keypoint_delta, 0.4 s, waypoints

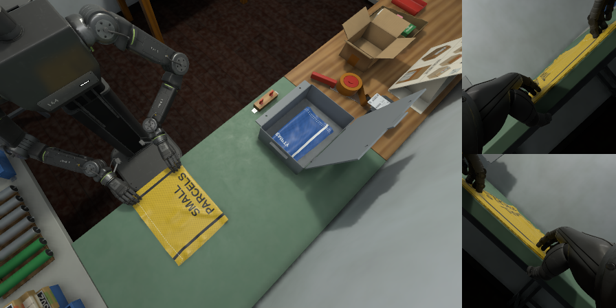R -420 959 165, 46 82 -35, 64 -57 -51, 44, tips 13 16 104, 18 72 105, 4 74 105, -10 70 102, -23 70 91. L -274 961 301, 30 82 -48, -43 57 70, 49, tips 13 -15 104, 18 -76 105, 3 -77 105, -11 -72 102, -23 -72 92. Base. Camera 951, 0 94 35, 100 1 0

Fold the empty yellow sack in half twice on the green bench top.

R478516521523487480518466483t500494500i499497500m500493500r500498500l500500501 L484514522520482467510471485t500504500i500507500m500502500r500504500l500502500 B500500500
